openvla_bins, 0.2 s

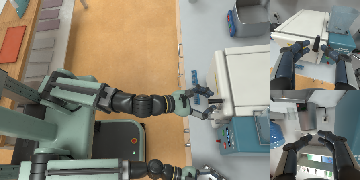R 314 357 706, 97 20 -16, 24 -93 29, 14, tips 0 -16 145, 12 15 146, -12 15 147. L 258 37 658, 96 -5 27, 16 91 -39, 29, tips 0 25 145, 12 -22 146, -12 -22 145. Camera 998, -20 -36 -91

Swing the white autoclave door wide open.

128 128 128 128 128 128 30 128 128 128 128 128 128 128 128 128 125 128 129 128 128 128 60 128 124 129 128 128 128 128 129 129
